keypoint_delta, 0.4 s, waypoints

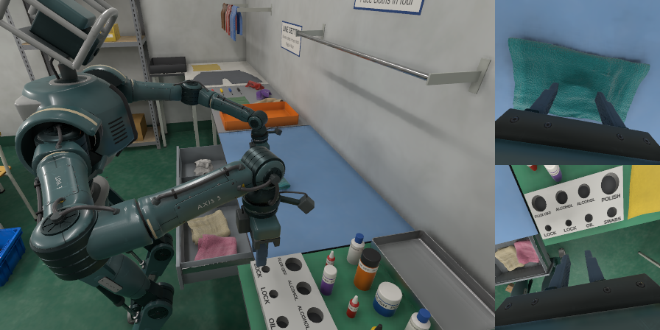R 23 465 412, -1 100 -1, 20 -1 -98, 28. L 66 627 1031, 12 99 2, 21 0 -98, 70. Base. Camera 1472, 0 52 86, 100 0 0

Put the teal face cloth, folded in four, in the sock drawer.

R500500500 L501524500501500499499500499
